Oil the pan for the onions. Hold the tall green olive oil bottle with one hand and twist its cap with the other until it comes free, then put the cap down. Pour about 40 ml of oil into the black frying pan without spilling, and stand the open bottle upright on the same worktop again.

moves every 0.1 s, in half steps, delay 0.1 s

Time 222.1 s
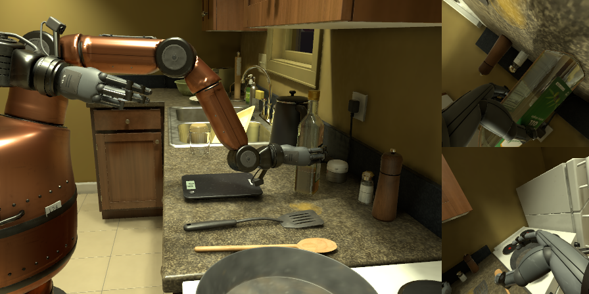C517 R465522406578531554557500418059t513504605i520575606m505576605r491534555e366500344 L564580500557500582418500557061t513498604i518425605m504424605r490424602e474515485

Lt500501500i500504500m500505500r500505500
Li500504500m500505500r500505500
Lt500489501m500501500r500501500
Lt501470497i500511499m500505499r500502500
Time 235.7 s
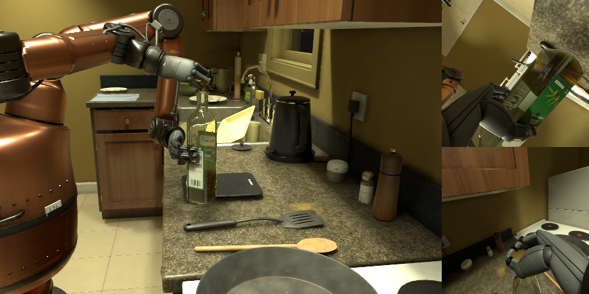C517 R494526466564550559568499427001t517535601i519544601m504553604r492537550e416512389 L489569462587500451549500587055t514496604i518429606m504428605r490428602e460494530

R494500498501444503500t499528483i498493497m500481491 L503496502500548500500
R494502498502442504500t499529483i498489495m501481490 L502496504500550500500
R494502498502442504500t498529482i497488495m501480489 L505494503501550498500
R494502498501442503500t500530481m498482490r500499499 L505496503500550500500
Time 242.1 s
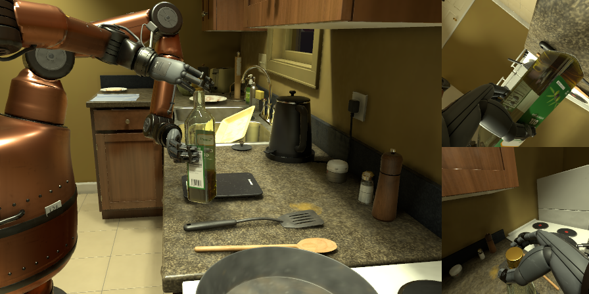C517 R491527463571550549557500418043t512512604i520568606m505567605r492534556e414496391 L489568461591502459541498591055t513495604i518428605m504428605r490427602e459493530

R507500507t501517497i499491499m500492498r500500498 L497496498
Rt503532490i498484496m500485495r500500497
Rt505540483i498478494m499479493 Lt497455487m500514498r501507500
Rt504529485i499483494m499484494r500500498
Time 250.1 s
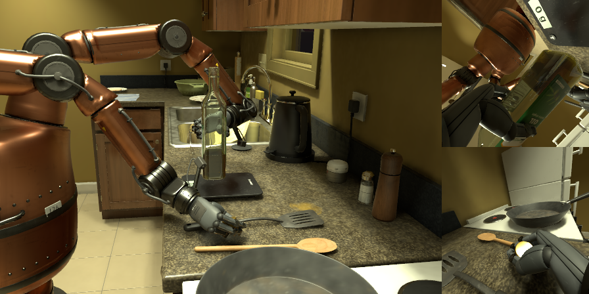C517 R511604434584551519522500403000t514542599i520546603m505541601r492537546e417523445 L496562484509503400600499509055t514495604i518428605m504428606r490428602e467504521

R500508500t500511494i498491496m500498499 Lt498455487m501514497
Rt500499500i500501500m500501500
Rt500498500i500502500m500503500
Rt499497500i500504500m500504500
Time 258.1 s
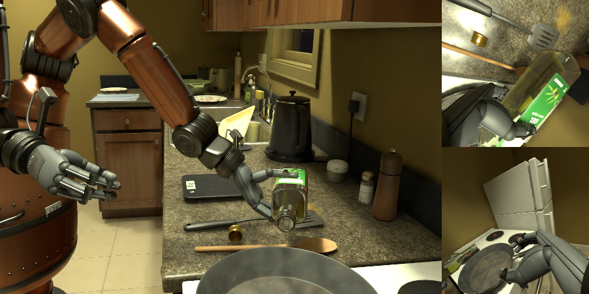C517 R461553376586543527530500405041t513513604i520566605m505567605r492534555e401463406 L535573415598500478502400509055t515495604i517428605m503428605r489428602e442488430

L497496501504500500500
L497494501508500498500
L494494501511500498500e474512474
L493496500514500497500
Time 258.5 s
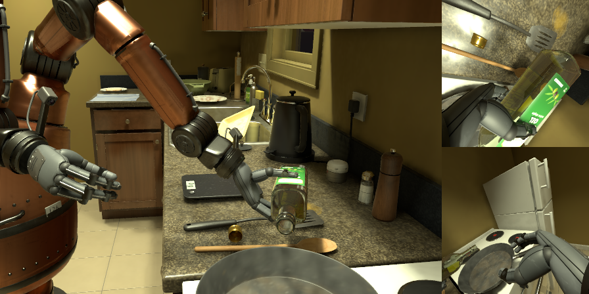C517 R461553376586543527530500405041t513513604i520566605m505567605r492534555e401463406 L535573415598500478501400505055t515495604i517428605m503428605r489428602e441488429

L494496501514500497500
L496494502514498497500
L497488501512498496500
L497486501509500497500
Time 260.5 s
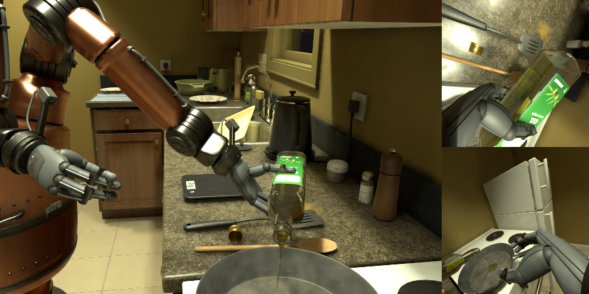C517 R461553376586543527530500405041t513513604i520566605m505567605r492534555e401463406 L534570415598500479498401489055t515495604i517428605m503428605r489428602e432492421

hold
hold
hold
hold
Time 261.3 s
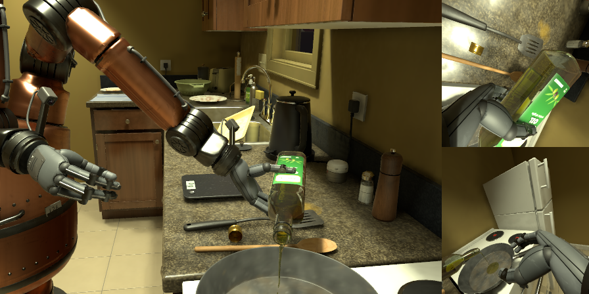C517 R461553376586543527530500405041t513513604i520566605m505567605r492534555e401463406 L534570415598500479498401489055t515495604i517428605m503428605r489428602e432492421

hold
hold
hold
hold
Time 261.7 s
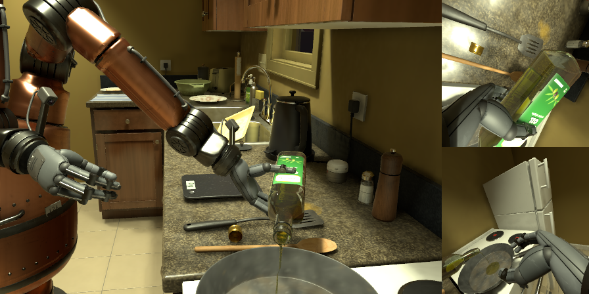C517 R461553376586543527530500405041t513513604i520566605m505567605r492534555e401463406 L534570415598500479498401489055t515495604i517428605m503428605r489428602e432492421

hold
hold
hold
hold
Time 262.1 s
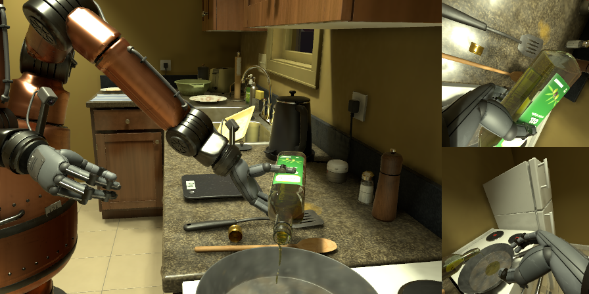C517 R461553376586543527530500405041t513513604i520566605m505567605r492534555e401463406 L534570415598500479498401489055t515495604i517428605m503428605r489428602e432492421

hold
hold
hold
hold
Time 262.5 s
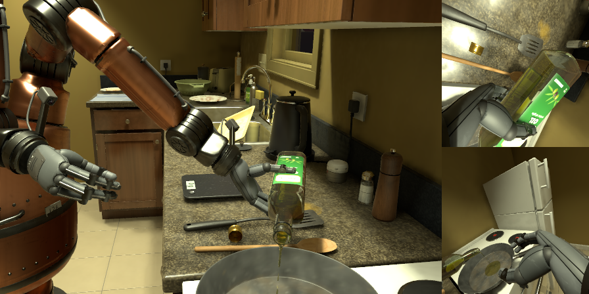C517 R461553376586543527530500405041t513513604i520566605m505567605r492534555e401463406 L534570415598500479498401489055t515495604i517428605m503428605r489428602e432492421

hold
hold
hold
hold
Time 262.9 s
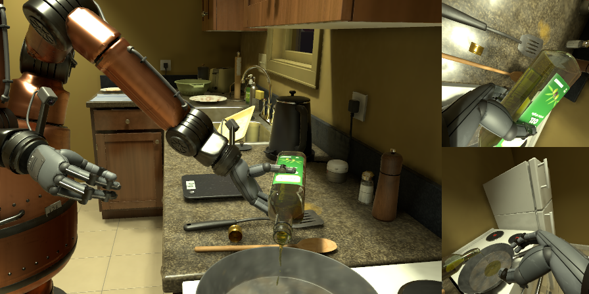C517 R461553376586543527530500405041t513513604i520566605m505567605r492534555e401463406 L534570415598500479498401489055t515495604i517428605m503428605r489428602e432492421

hold
hold
hold
hold
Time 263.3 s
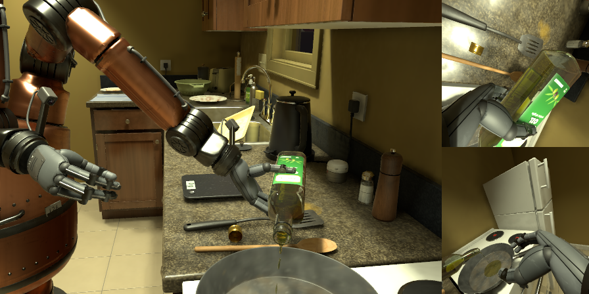C517 R461553376586543527530500405041t513513604i520566605m505567605r492534555e401463406 L534570415598500479498401489055t515495604i517428605m503428605r489428602e432492421

hold
hold
hold
hold
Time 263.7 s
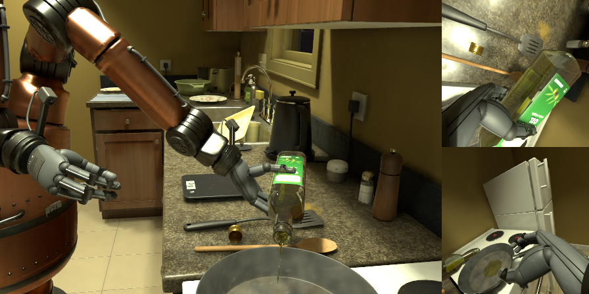C517 R461553376586543527530500405041t513513604i520566605m505567605r492534555e401463406 L534570415598500479498401489055t515495604i517428605m503428605r489428602e432492421

hold
hold
hold
hold
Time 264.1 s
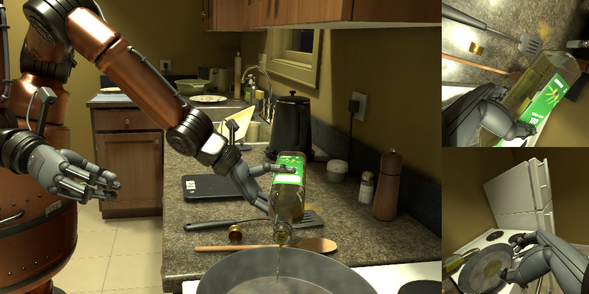C517 R461553376586543527530500405041t513513604i520566605m505567605r492534555e401463406 L534570415598500479498401489055t515495604i517428605m503428605r489428602e432492421

hold
hold
hold
hold
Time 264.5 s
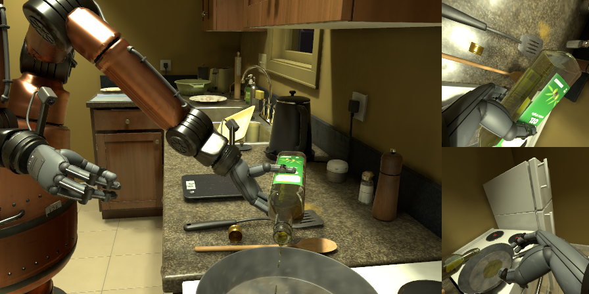C517 R461553376586543527530500405041t513513604i520566605m505567605r492534555e401463406 L534570415598500479498401489055t515495604i517428605m503428605r489428602e432492421

hold
hold
hold
hold
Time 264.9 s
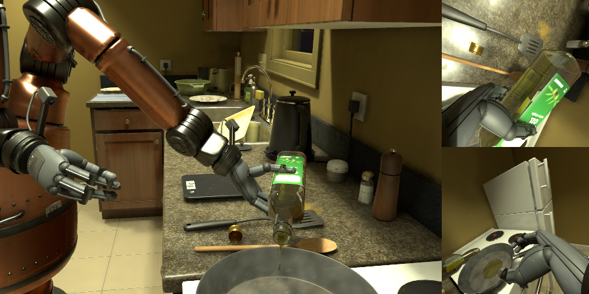C517 R461553376586543527530500405041t513513604i520566605m505567605r492534555e401463406 L534570415598500479498401489055t515495604i517428605m503428605r489428602e432492421

hold
hold
hold
hold
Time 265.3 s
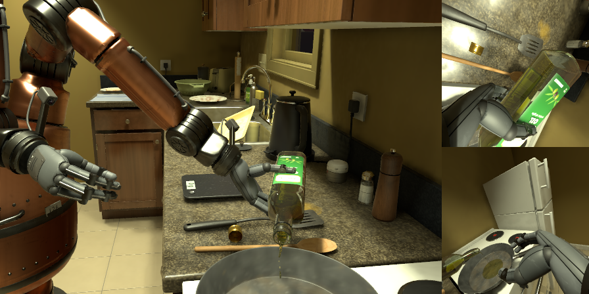C517 R461553376586543527530500405041t513513604i520566605m505567605r492534555e401463406 L534570415598500479498401489055t515495604i517428605m503428605r489428602e432492421

hold
hold
hold
hold
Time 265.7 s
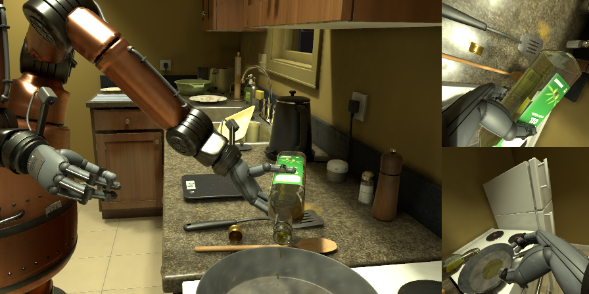C517 R461553376586543527530500405041t513513604i520566605m505567605r492534555e401463406 L534570415598500479498401489055t515495604i517428605m503428605r489428602e432492421

hold
hold
L500498500497500501500
L500508500486500503500
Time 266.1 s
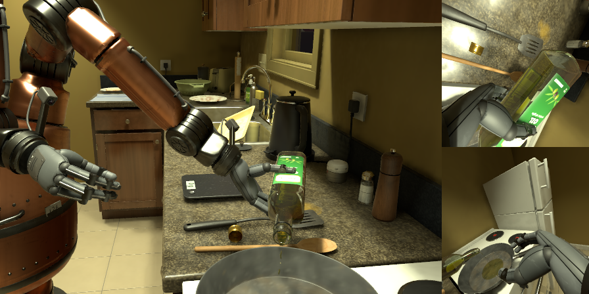C517 R461553376586543527530500405041t513513604i520566605m505567605r492534555e401463406 L534570415598500479498401489055t515495604i517428605m503428605r489428602e432492421

L499518502475500505500
L499514502472500506500
L500502500476500504500
L499494497483502504500
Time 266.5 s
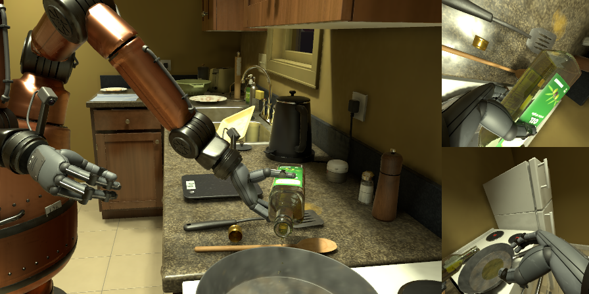C517 R461553376586543527530500405041t513513604i520566605m505567605r492534555e401463406 L534573415598500479501400506055t515495604i517428605m503428605r489428602e438490426

L498494496489502502500
L498496499494500501500
hold
hold
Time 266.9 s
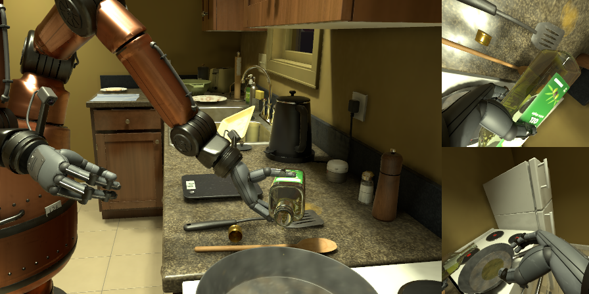C517 R461553376586543527530500405041t513513604i520566605m505567605r492534555e401463406 L534573414598500479503401513055t515495604i517428605m503428605r489428602e442487430

hold
hold
hold
hold
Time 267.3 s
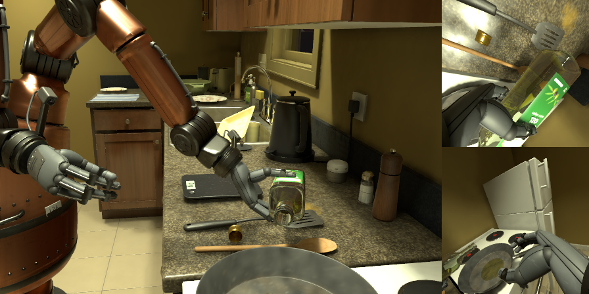C517 R461553376586543527530500405041t513513604i520566605m505567605r492534555e401463406 L534573414598500479503401513055t515495604i517428605m503428605r489428602e442487430

hold
hold
hold
hold
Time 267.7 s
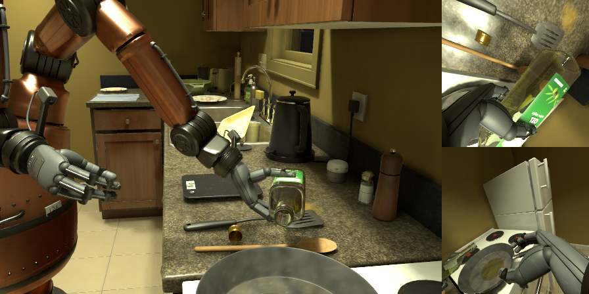C517 R461553376586543527530500405041t513513604i520566605m505567605r492534555e401463406 L534573414598500479503401513055t515495604i517428605m503428605r489428602e442487430

hold
hold
hold
hold
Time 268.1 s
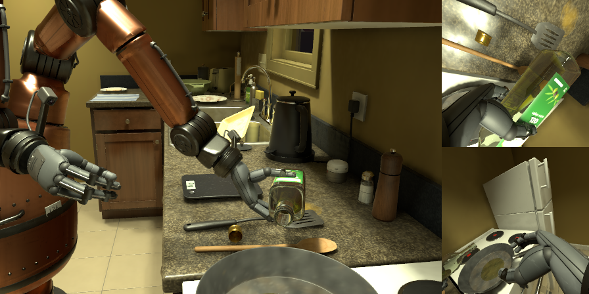C517 R461553376586543527530500405041t513513604i520566605m505567605r492534555e401463406 L534573414598500479503401513055t515495604i517428605m503428605r489428602e442487430

hold
hold
hold
hold
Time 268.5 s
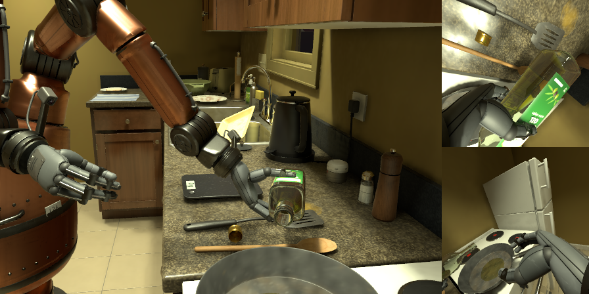C517 R461553376586543527530500405041t513513604i520566605m505567605r492534555e401463406 L534573414598500479503401513055t515495604i517428605m503428605r489428602e442487430

hold
L498496499494500501500
L496494495489500502500
L497488491478500505500
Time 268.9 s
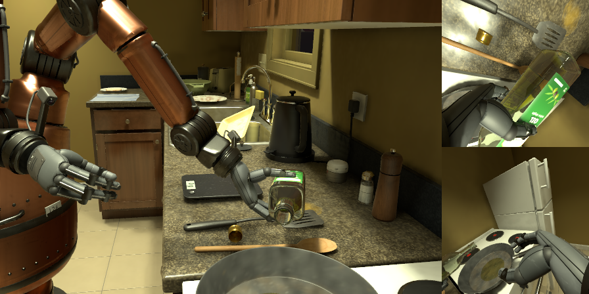C517 R461553376586542527530500405041t513513604i520566605m505567605r492534555e401463406 L533573414598500479504401516055t515495604i517428605m503428605r489428602e442487431

L494484484470500507500
L495480482467500507500
L495482482464500508500
L496482488465498506500e533486548
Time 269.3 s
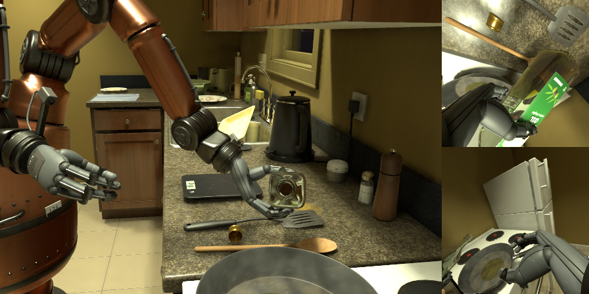C517 R461553376586542527530500405041t513513604i520566605m505567605r492534555e401463406 L532570411598500479508408537055t516495604i517428605m503428605r489428602e447483438

L499480497466494504500
L504478517469488499500
L508478536473482494500
L511476550475476491500
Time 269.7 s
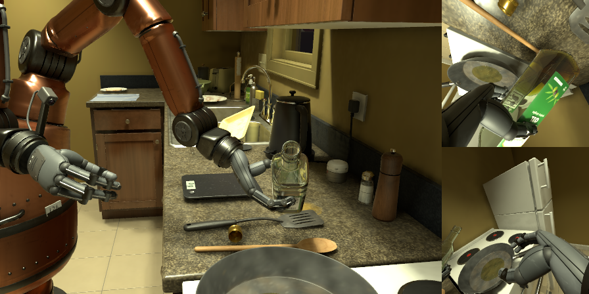C517 R461553376586543527530500405041t513513604i520566605m505567605r492534555e401463406 L533567412599497486506420559054t517495604i517428605m503428605r489428602e453480446

L513474554475474491500
L514474556475474491500
L514476556476472489500
L515474557476472489500
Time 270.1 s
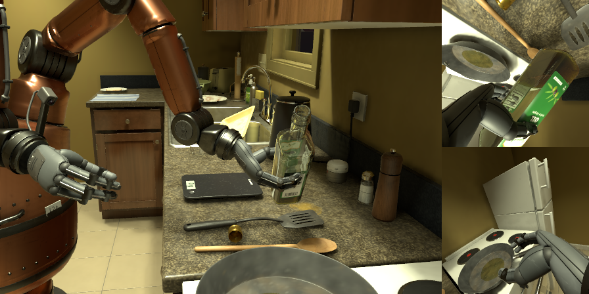C517 R461553376586543527530500405041t513513604i520566605m505567605r492534555e401463406 L536561424599490506488433573054t517495604i517428605m503428605r489429602e454479450

L514474556478474490500
L515474557477474492500t499451484r500506499
L516480560475472491500
L518490561476472489500e518512521
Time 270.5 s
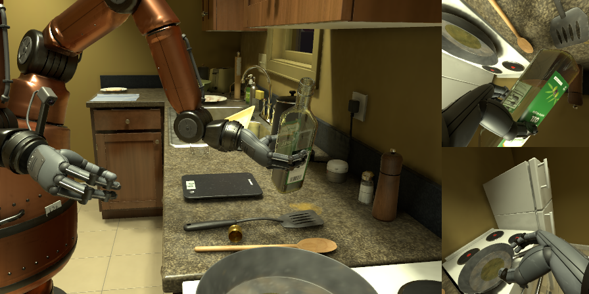C517 R461553376586542527530500405041t513513604i520566605m505567605r492534555e401463406 L539556437595486528469448579054t517495604i517428605m503429605r489429602e456478453

L518500564478472490500
L518508569475474491500
L519512570475474491500
L518516571477472492500t498451484r501506500
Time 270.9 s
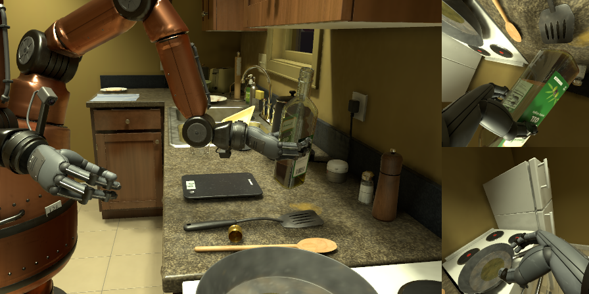C517 R461553376586543527530500405041t513513604i520566605m505567605r492534555e401463406 L543557452586487550449466579054t517495604i517428605m504429605r489429602e460482457

L519514570478472490500
L520516572476474489500
L521514571476474489500
L520514572477474492500
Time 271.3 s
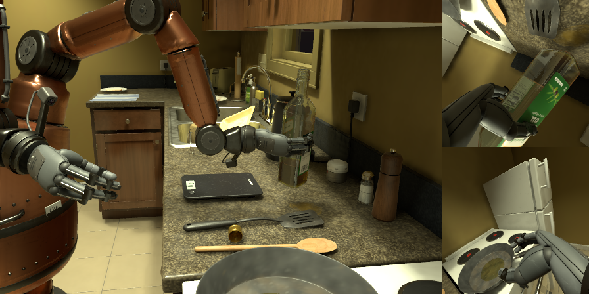C517 R461553376586543527530500405041t513513604i520566605m505567605r492534555e401463406 L547561468573492568432483571054t516495604i517428605m504429605r490429602e465488461

L522514569478476493500
L526516567483482494500e519528536
L530518564491490496500
L535518563497496498500
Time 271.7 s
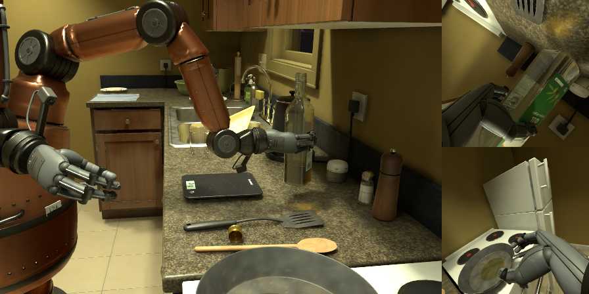C517 R461553376586543527530500405041t513513604i520566605m505567605r492534555e401463406 L553566484561499579421497561055t516495604i517428605m504429605r490429602e469494468

L538520560498498499500
L535522556
L532522549
L524528537
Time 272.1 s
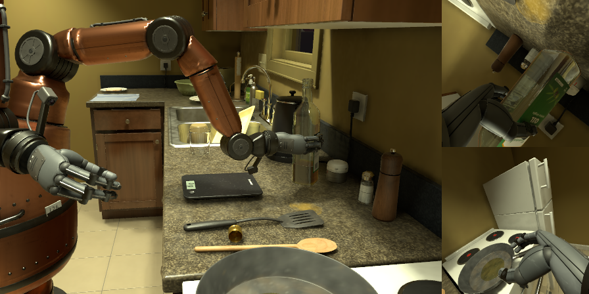C517 R461553376586543527530500405041t513513604i520566605m505567605r492534555e401463406 L561571496560500580420498560055t516496604i517428605m504429605r490429602e472502474

L513532520
L505530508
L501524503t498451483
L497516501
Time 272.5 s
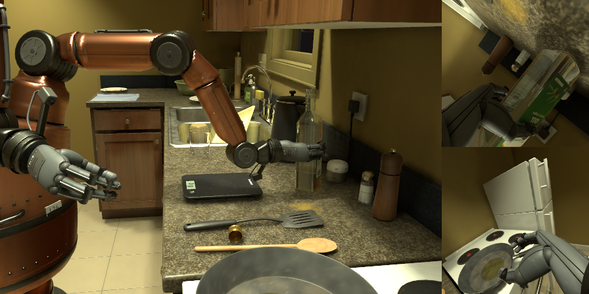C517 R461553376586543527530500405041t513513604i520566605m505567605r492534555e401463406 L564578500560500580420498560055t516496604i517428605m504429605r490429602e473511477

L497508501t499462492i500523497m500514498r500505500
L498504499t499486500i500508500m500505500r500502500
Lt502501500i500499500m500499500r500499500
Lt502503500i500497500m500497500r500497500
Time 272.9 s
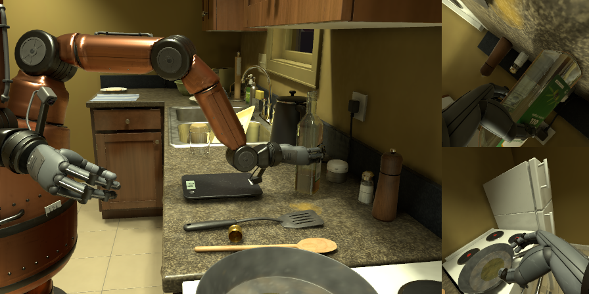C517 R461553376586542527530500405041t513513604i520566605m505567605r492534555e401463406 L564580500560500580420498560057t514497604i518428605m503428606r489428602e473513477

Lt502504499i500495500m500495500r500495500
Lt500514498i500484498m500483499r500484499
Lt498514498i500483497m500483499r500488500
Lt497509499i500490498m500489499r500492500
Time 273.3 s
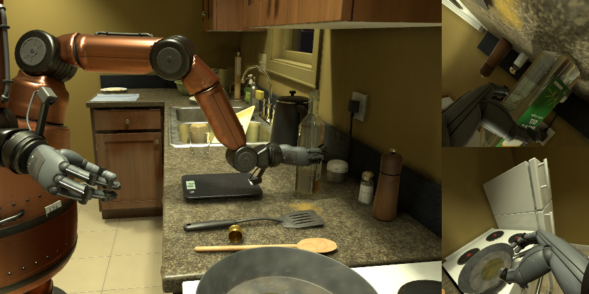C517 R461553376586543527530500405041t513513604i520566605m505567605r492534555e401463406 L563580500560500580420498560078t516507604i518416605m503416606r489417602e473513477

Lt498502500i500498500m500497500r500496500
Lm500501500
Lt499498501
hold
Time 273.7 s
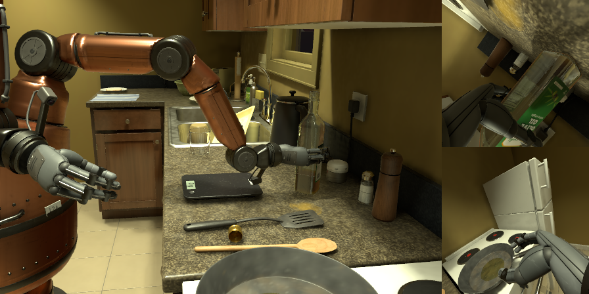C517 R461553376586542527530500405041t513513604i520566605m505567605r492534555e401463406 L563580500560500580420498560081t513512603i518410604m503410605r489411602e473513477

hold
hold
hold
hold
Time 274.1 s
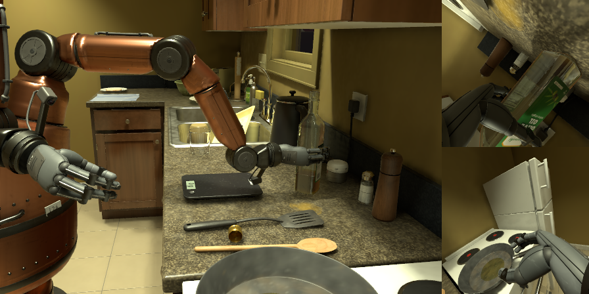C517 R461553376586542527530500405041t513513604i520566605m505567605r492534555e401463406 L563580500560500580420498560081t513510603i518410604m503410605r489410602e473513477

hold
L495498492
L491496485
L481492474
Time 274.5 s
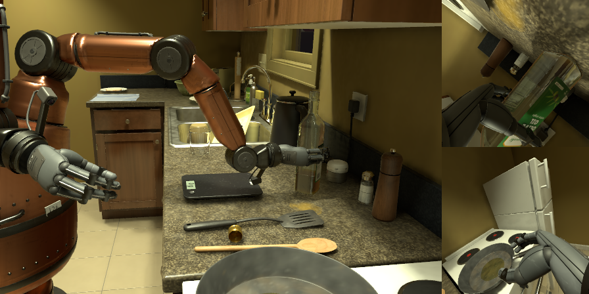C517 R461553376586542527530500405041t513513604i520566605m505567605r492534555e401463406 L563580499560500580420498560081t513510603i518410604m503410605r489410602e473513477

L473488464
L469486456
L466482449
L462474445e489460476
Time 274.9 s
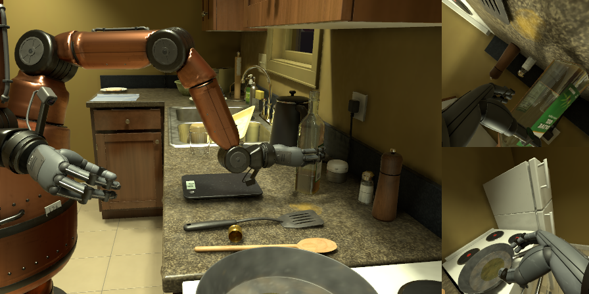C517 R461553376586542527530500405041t513513604i520566605m505567605r492534555e401463406 L557577491560500580420498560081t513510603i518410604m503410605r489410602e472509472

L459464442
L459452442
L462440445
L468430453
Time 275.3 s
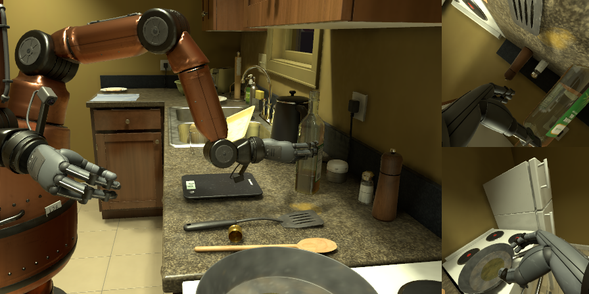C517 R461553376586542527530500405041t513513604i520566605m505567605r492534555e401463406 L549569479560500580420498560081t513510603i518410604m503410605r489410602e469499466

L475430465
L484444478
L490464486
L495484492
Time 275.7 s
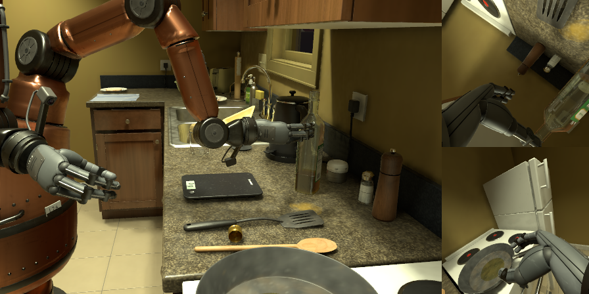C517 R461553376586542527530500405041t513513604i520566605m505567605r492534555e401463406 L544556472560500580420498560081t513510603i518410604m503410605r489410602e465486464

L499494497
hold
hold
hold
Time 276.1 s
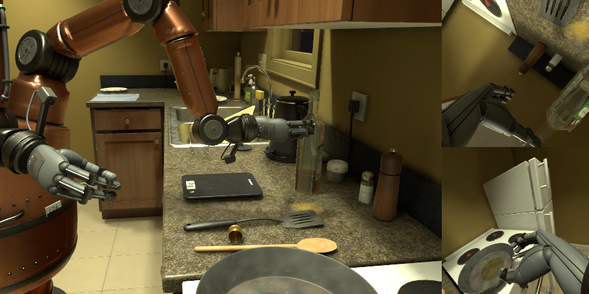C517 R461553376586542527530500405041t513513604i520566605m505567605r492534555e401463406 L544555471560500580420498560081t513510603i518410604m503410605r489410602e464484464

hold
hold
hold
hold
